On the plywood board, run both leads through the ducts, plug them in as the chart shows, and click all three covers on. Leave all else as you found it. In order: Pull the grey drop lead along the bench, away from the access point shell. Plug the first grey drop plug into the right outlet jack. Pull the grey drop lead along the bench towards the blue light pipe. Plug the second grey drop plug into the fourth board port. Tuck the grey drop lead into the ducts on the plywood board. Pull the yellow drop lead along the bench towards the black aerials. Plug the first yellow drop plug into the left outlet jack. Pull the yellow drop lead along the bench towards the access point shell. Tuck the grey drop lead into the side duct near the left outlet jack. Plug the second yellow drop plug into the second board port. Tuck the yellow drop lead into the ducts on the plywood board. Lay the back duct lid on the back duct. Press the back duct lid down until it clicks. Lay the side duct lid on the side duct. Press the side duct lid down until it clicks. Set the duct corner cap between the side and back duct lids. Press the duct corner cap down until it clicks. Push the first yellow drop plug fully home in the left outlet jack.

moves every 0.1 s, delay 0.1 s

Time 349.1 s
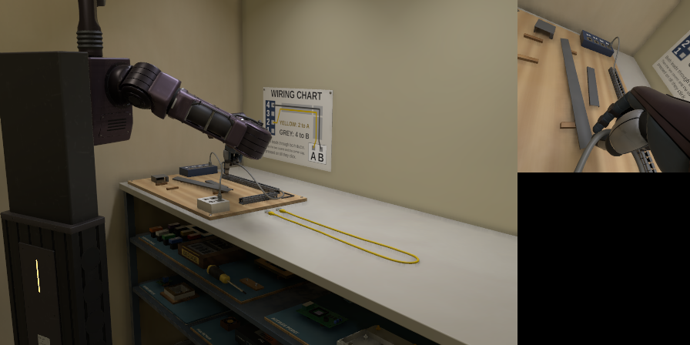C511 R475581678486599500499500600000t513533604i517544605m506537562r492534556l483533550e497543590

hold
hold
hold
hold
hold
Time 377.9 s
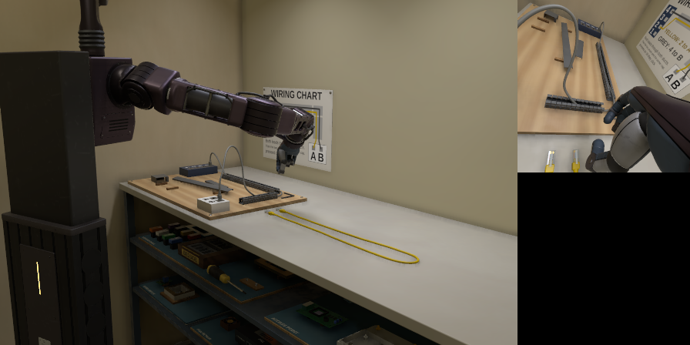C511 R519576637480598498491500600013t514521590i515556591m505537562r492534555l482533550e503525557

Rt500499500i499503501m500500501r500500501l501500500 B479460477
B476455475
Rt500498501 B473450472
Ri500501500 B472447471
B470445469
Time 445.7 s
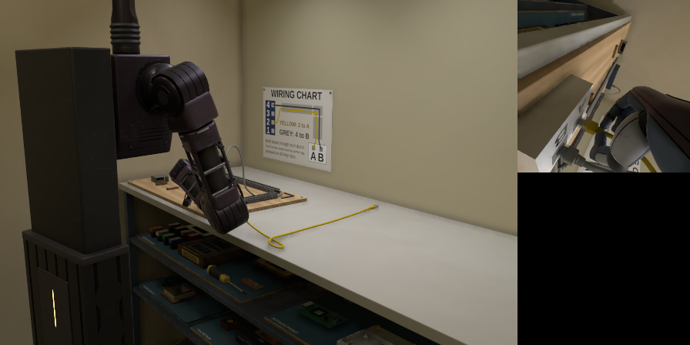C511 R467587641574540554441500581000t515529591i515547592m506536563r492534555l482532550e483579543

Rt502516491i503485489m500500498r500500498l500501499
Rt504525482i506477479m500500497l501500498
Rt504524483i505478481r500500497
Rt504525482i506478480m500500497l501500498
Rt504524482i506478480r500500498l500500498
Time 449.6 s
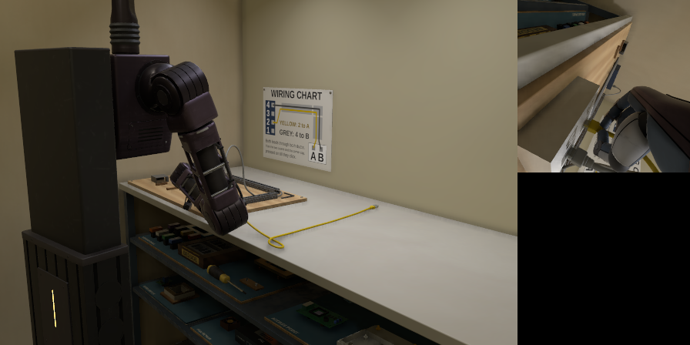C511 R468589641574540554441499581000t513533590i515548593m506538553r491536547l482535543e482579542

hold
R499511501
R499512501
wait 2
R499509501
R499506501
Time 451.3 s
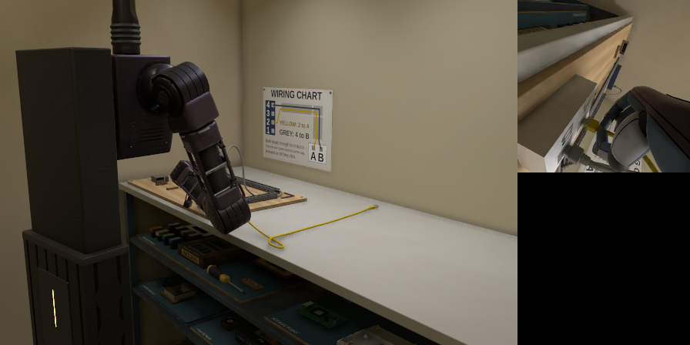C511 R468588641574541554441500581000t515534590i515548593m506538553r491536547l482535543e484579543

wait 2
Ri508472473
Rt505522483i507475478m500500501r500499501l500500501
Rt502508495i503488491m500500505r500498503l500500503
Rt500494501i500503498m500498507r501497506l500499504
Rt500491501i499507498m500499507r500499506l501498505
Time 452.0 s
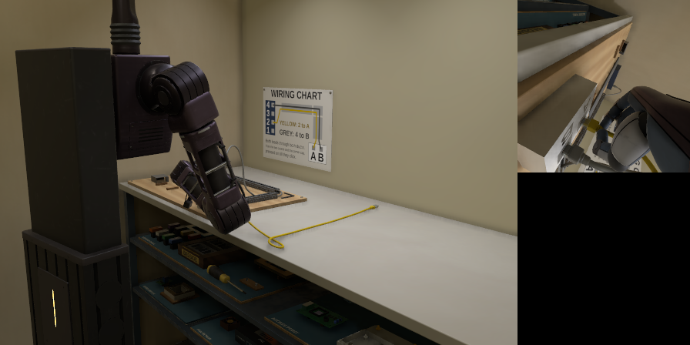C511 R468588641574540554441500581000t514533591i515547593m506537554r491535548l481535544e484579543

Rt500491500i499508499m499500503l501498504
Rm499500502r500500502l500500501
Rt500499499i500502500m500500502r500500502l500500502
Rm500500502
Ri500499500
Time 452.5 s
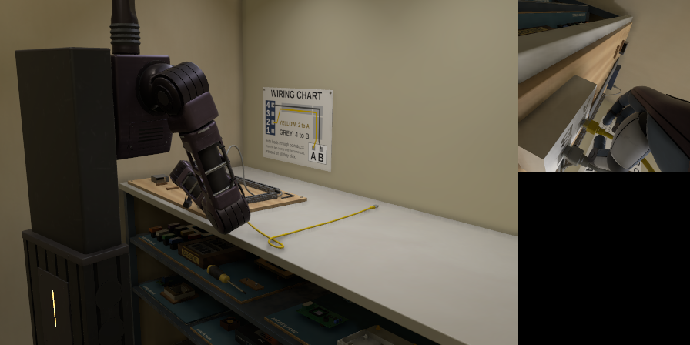C511 R468588641574541554441500581008t514525590i515555591m505536561r492534555l482533549e484579543

hold
hold
R492498495t500499501
R485496490
R481495488
R481496488
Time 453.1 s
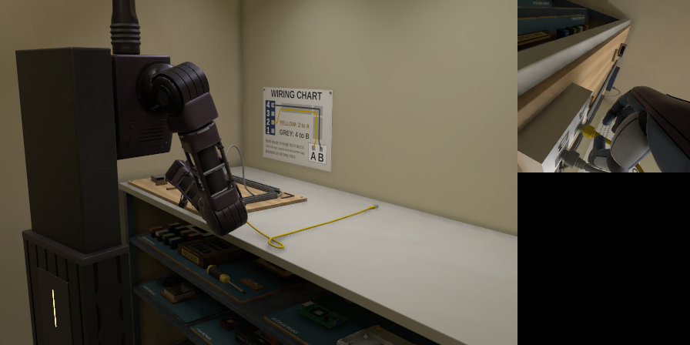C511 R464587638574541554441500581008t514525591i515554591m505536562r492534556l482533550e482580542

R481497488
R482498489
R489499494
R496500498
hold
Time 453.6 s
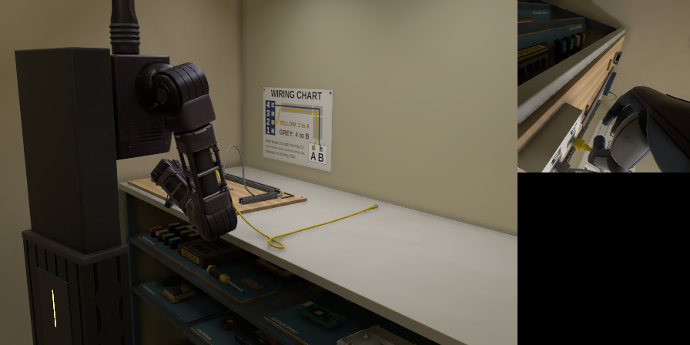C511 R456586633574541554441500581008t514525591i515554591m505536562r492534556l482533550e476582539

hold
R498493500500493504500t500496499i500504500
R496486499501486508500
R495482498501483511500t500497500
R496483499501483511500
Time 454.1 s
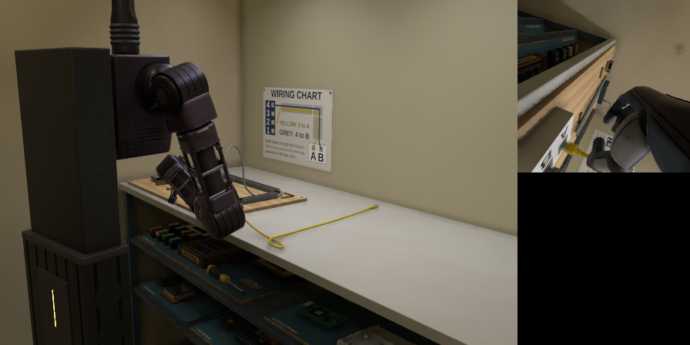C511 R455584633566544561434496575012t514522590i515557591m505536562r492534556l482533550e481581539

R496483500501483510500
R495483500501483510500e536483504
R495483499501483511500e536481505
R496484499501483511500e534480504
R497484499501484511500e534477505
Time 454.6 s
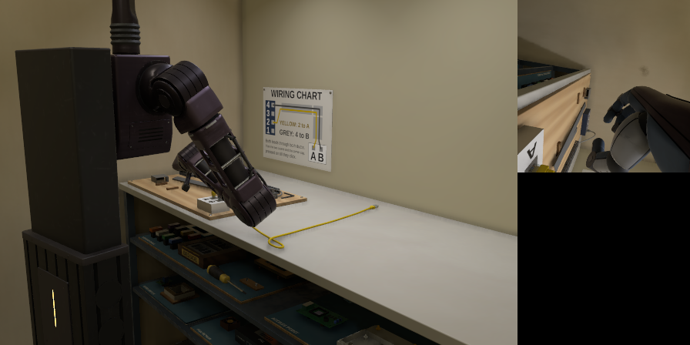C511 R451574633531553579415478548014t514521591i515558591m505536562r492534556l482533550e498573540

R498484498500484511500e534473505
R507487493495487511500
R517490488490491511500
R527494484486498510500
R533499481483503507500
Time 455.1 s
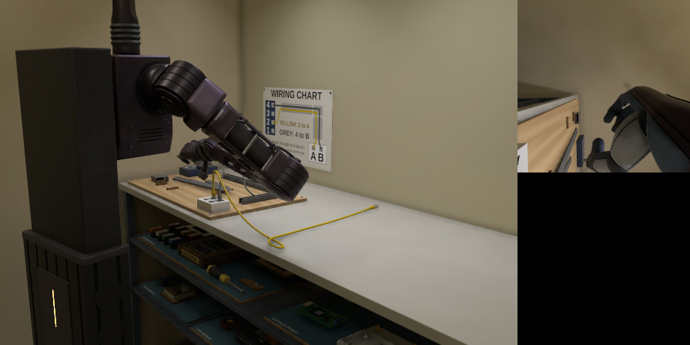C511 R455567629502563578412464532014t514521591i515558591m505536562r492534556l482533550e517558540

R534502480482505506500
R535503481482506505500
R536503481482506505500
R535503480481505505500
R535504480481505505500
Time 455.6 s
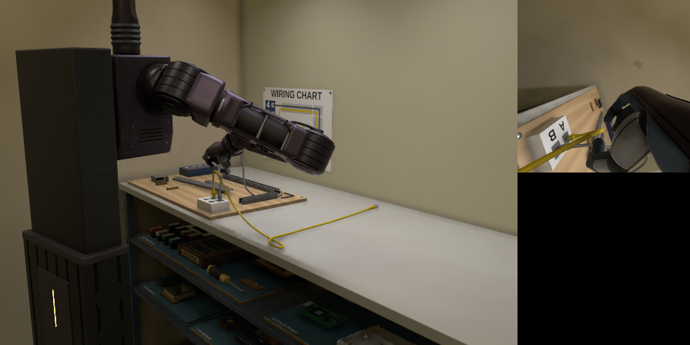C511 R474569617501585553420468551014t514521591i515558591m505536562r492534556l482533550e530542530

R536504481481506505500
R535503481482506505500
R535503480481506505500
R535505480481506506500
R534508480483507506500
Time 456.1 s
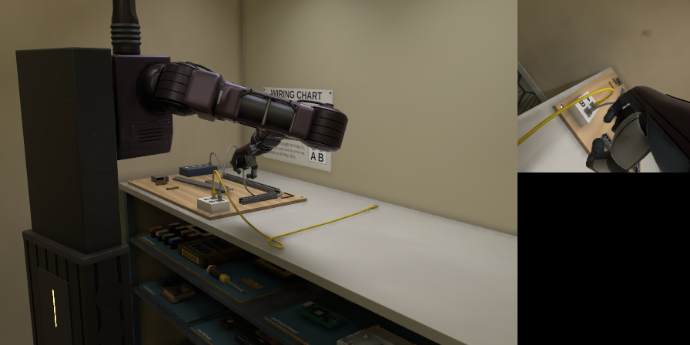C511 R492571607497597526428480566014t514521591i515558591m505536562r492534556l482533550e536528521

R534513478484508508500
R532518476485509509500
R530524474487511510500
R529528473488512510500
R529529473488512510500
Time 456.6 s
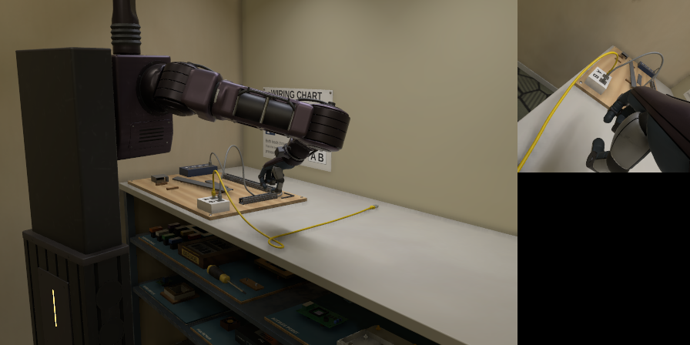C511 R511581592481598498444491582014t514521591i515558591m505536562r492534556l482533550e535526512

R529529474488512511500e497504491
R529529474489512510500
R527527475490511509500
R516517484493507506500
R505506495
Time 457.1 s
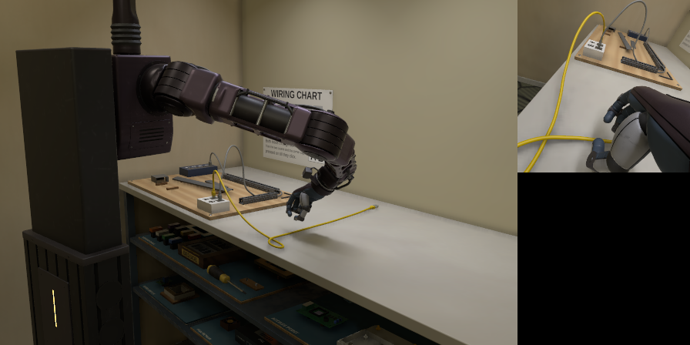C511 R525595578461591486463499593014t514521591i515558591m505536562r492534556l482533550e533529507

hold
hold
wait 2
R498499501
hold
hold
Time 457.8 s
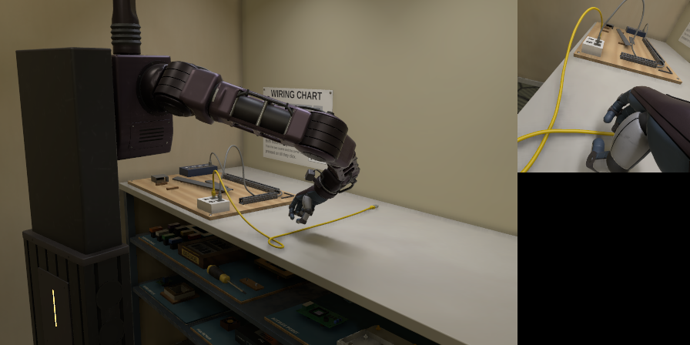C511 R526596578461591485464500593014t514521591i515558591m505536562r492534556l482533550e533530507

hold
R490508502503496494500
R482518504505493488500
R482522503505494488500
R487521502504496492500
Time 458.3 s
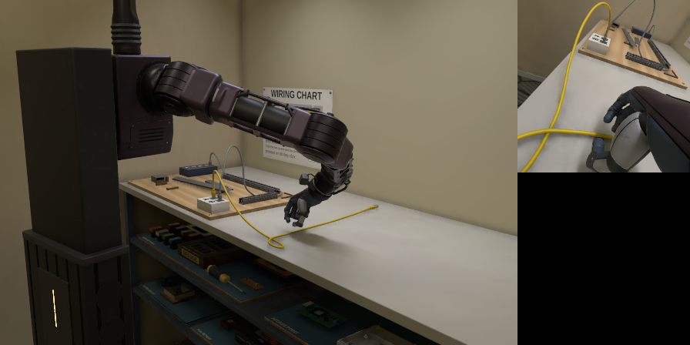C511 R523599579466593486461500592014t514521591i515558591m505536562r492534556l482533550e533531507

R494513501502498496500
hold
hold
hold
R499500501
R499502501
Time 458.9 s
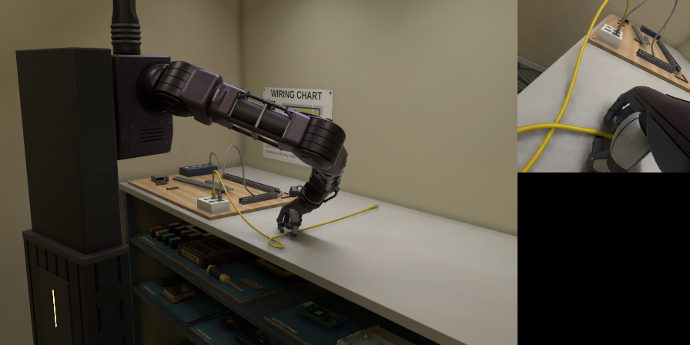C511 R519606579476597489456500590014t514521591i515558591m505536562r492534556l482533550e532533507

R499503500
R499504500
R499499500
hold
hold
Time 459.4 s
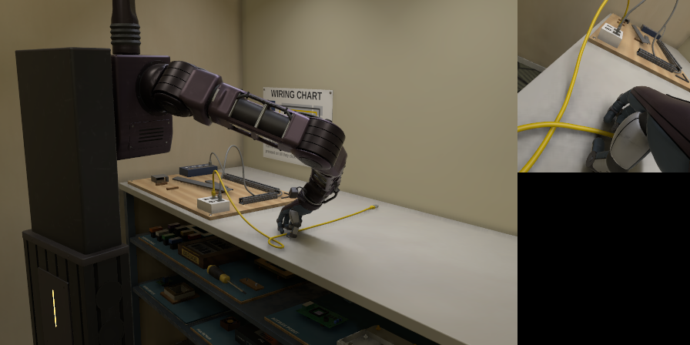C511 R519606579477597489456500590014t514521590i515558591m505536562r492534556l482533550e532534508

R499500501
hold
hold
Rt500505500i500495500
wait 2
Rt500502500i500495500
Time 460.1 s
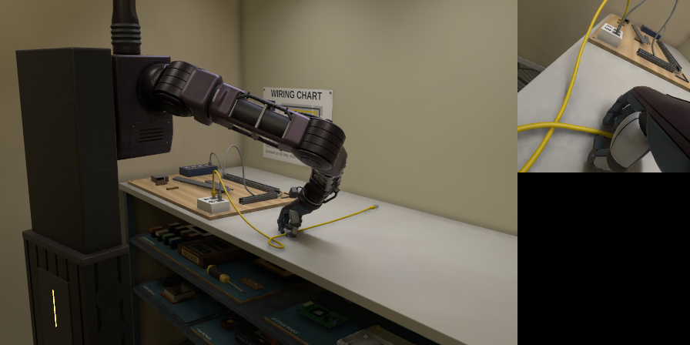C511 R520606580476597489456500590008t514525591i515554591m505536562r492534556l482533550e532534508

hold
Rt500501500i501495500
Rt500502500i501495500
Rt500503500i501495500
Ri500495500
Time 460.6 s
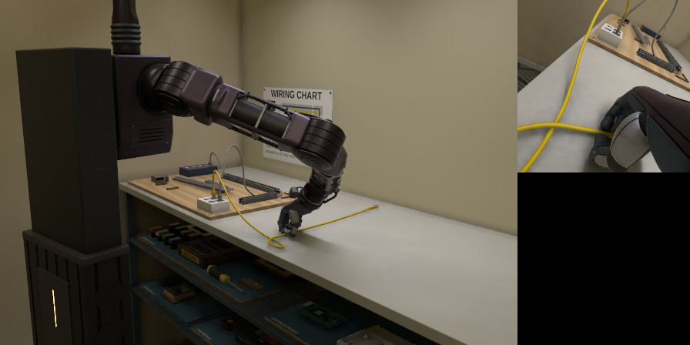C511 R519606580476597489456500590002t515527591i516548592m505536562r492534556l482533550e532534508

Rt500504500i500495500
R499500500t500504500i500495499
Rt500505500i501495499
Rt500503500i501497499
Rt500503498i501496498r500500499l500500499
Rt500506497i501494496m500500497r500500497l501500498
hold
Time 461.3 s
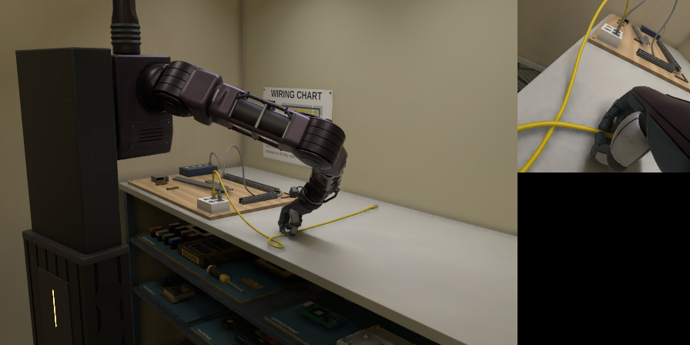C511 R520606580477597489456500590000t515530592i516544593m505536562r492534555l482533550e532534507

Rt500506497l501500498
Rm500500497r500500498l500500498
Rr500500498l500500498
R499500500t500507497i501493496m500500497r500500498l500500498
R499493500t501510495i502490494m500500497r500500498l500500498
R499485499t501512494i502489493r500500498
R502477499500500499500t501510495i502490494m500500498r500500498l500501498
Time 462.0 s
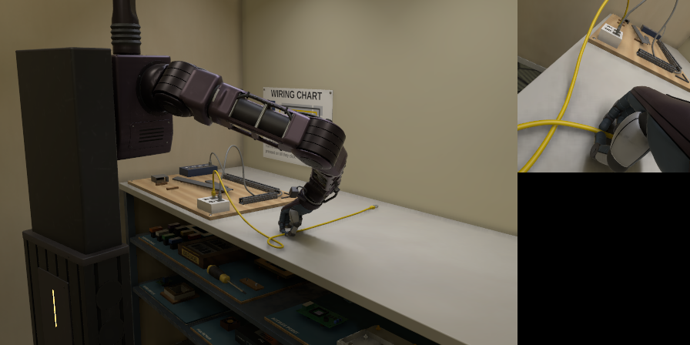C511 R519606579476596488456500590000t515529591i516544592m505537557r492534551l482533546e532533507

R504472498t500507497i501493496m500501498r500501498
R510465498t500506497i501494496
R518459496501500499500l500501499
R525461490r500501499
R528467483501499499500
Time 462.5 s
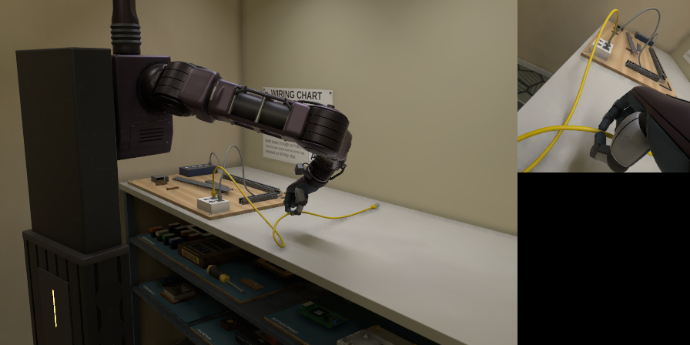C511 R523591578478597489456500590000t515529591i516544593m505537553r492534548l482534544e533526502

R532481476501498499500t500507496i500493495
R534493470501498498500t500508496i500492495r499501499
R535501465500498498500i501493496
R532503467500498498500t500506497i501494496
R519503480t499507497
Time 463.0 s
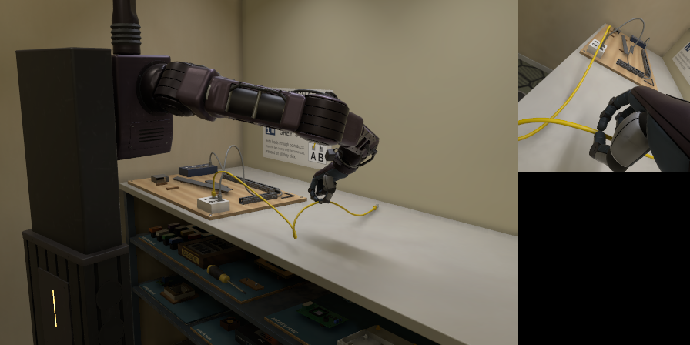C511 R542581564481598490454500589000t516529591i519543592m505538553r491536547l482535543e531520495

Rt499506497
R499500500
hold
hold
Rr500500501
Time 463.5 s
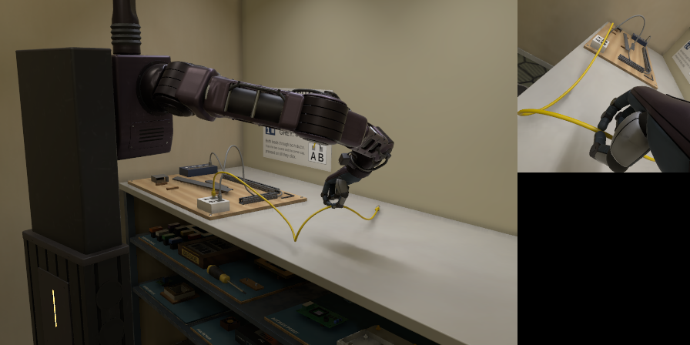C511 R547581559482598490453500588000t516529591i517544592m505538553r491536547l482535543e531520494

hold
hold
hold
hold
hold
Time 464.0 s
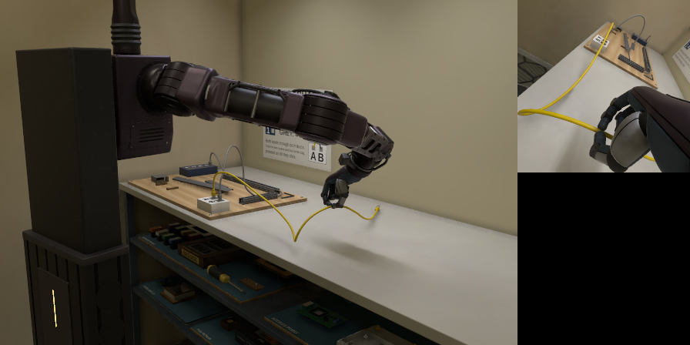C511 R547582559482598490453500588000t516529591i517544592m505538553r491536548l482535543e531520494

hold
hold
R501506488500499500500
R503513476500498500500
R503516471500497500500
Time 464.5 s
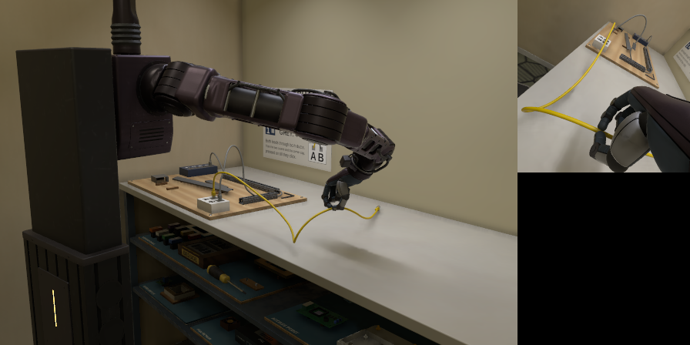C511 R548583556482598490452500588000t516529591i517544592m505538553r491536548l482535543e531520493

R502516472500497500500
R502517474500497500500
R501519475500497500500
R500520477499497500500
R499520479499497499500
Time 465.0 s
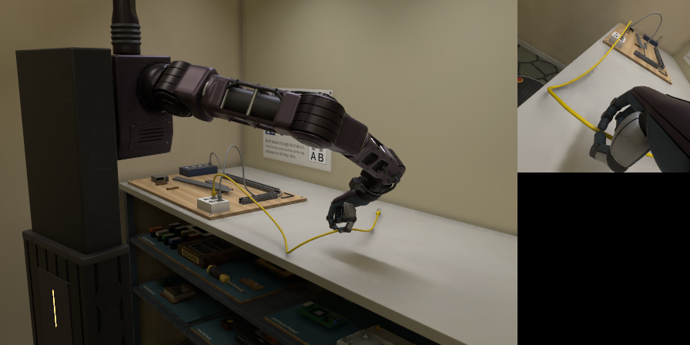C511 R549593542482598490447499585000t515529591i517544592m505538553r491536548l482535543e528520489

R498521480500497499500e500501500
R498519482500498500500e500503501
R499512488
R498504496500499500500
hold
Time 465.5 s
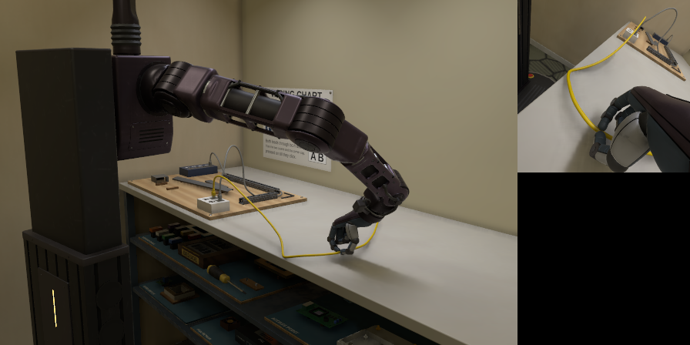C511 R549602533483598489444500583000t515529591i517544592m505538553r491536548l482535543e528522488

R499499501
R500500501
R499505501
R499509500
R499507500
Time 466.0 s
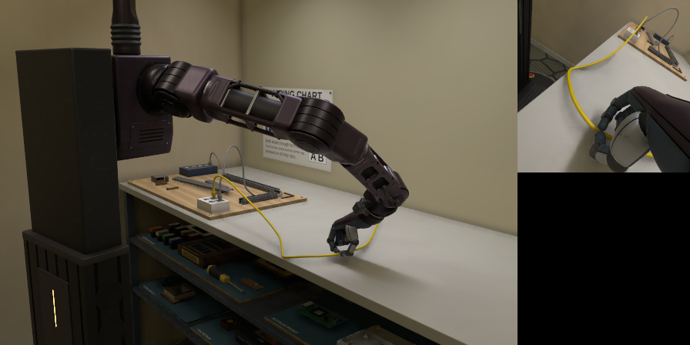C511 R549603533483598489444500583000t515529591i517544592m505538553r491536548l482535543e528523489

hold
hold
hold
Rt500505497i500496497m500500501l500500501
Rt499500499i499503499m500499504r500498502
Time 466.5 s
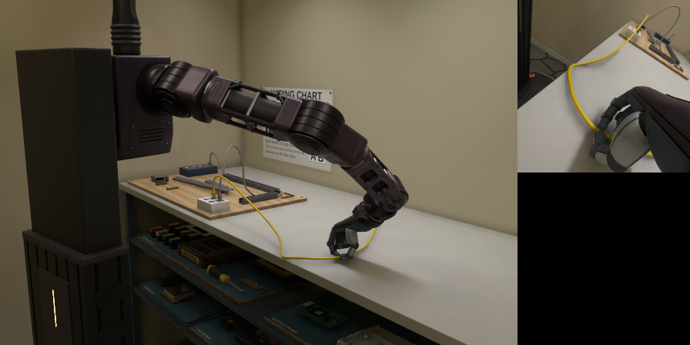C511 R549605533483598489444500583000t515529591i517544592m505538553r491536548l482535543e528524489

Rt499494499i498511499m500498507r501497504l501498504
Rt499491501i498513500m500499507r500499504l501498506
Ri497511500m500500505r500500503
Rt499496500i498505500m500501503r500500502
Rr500500502
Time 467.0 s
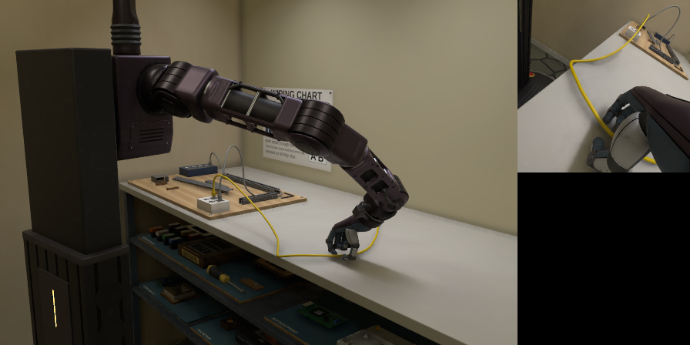C511 R549605533483598489444500583011t514522591i515556592m505536561r491534552l482533549e528524489

hold
Rr500500502
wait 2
R499488502500501500500
R499477503499502500500
R498469508499506502500
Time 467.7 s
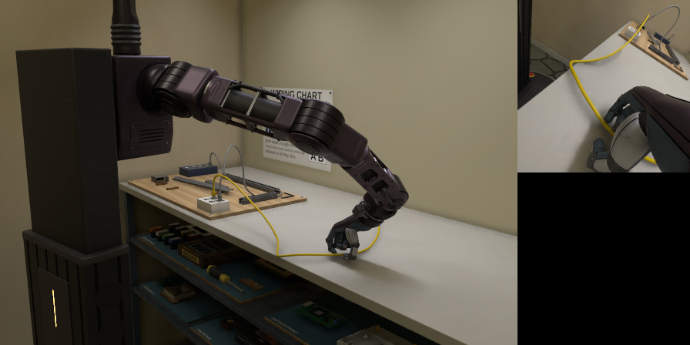C511 R549603533483598489444500583014t514521590i514558592m505537562r492534555l482533550e528523489

R498469512499509503500
R498480509499507502500
R498492504
hold
hold
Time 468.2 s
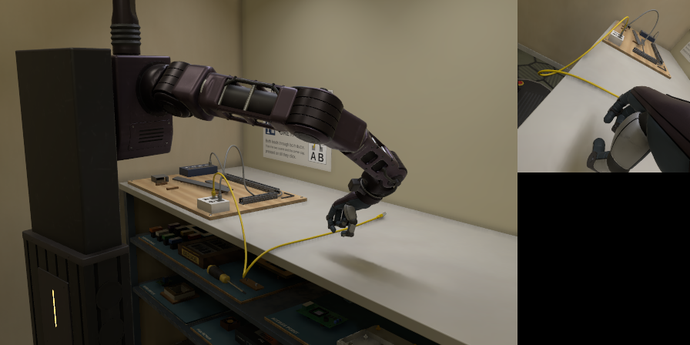C511 R548591537479597489453500588014t514521590i514558592m505537562r492534555l482533550e527518485

hold
hold
hold
hold
hold
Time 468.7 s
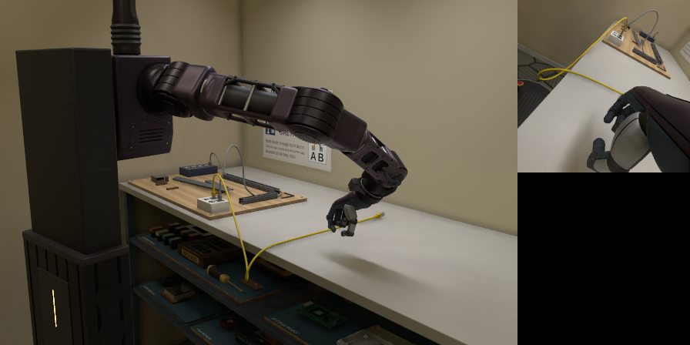C511 R548591537479597489453500588014t514521590i514558592m505537562r492534555l482533550e527518485

hold
hold
hold
hold
hold
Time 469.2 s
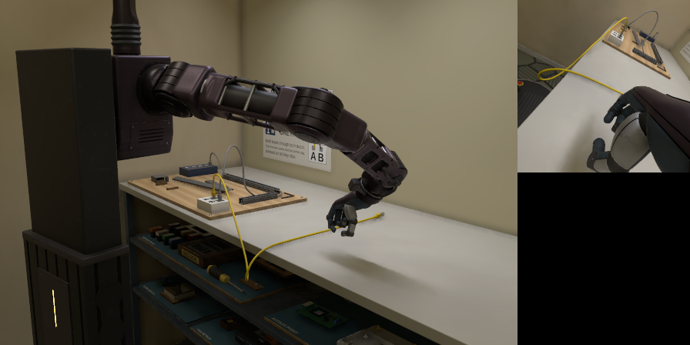C511 R548591537479597489452500588014t514521590i514558592m505537562r492534555l482533550e527518485

hold
hold
B501502502
B504509512
B509521529
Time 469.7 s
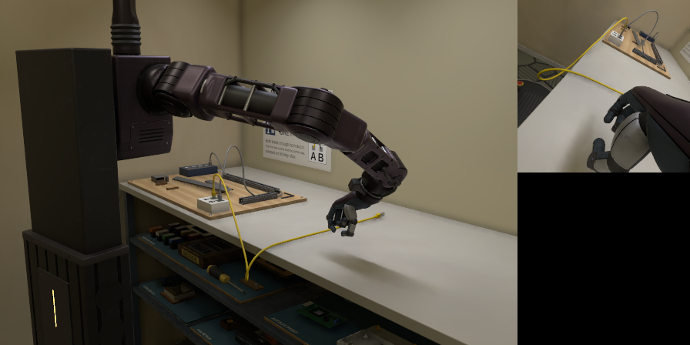C511 R548591537479597489452500588014t514521590i514558592m505537562r492534555l482533550e527518486

B514534546
B517544558
B518549563
B518549563
B517543557
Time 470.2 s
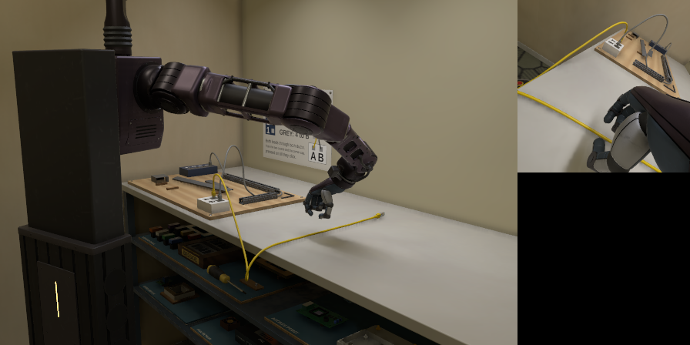C511 R539591571481597486440500580014t514521590i514558592m505537562r492534555l482533550e525517522

B513533545
B508521528
hold
R501500496
hold
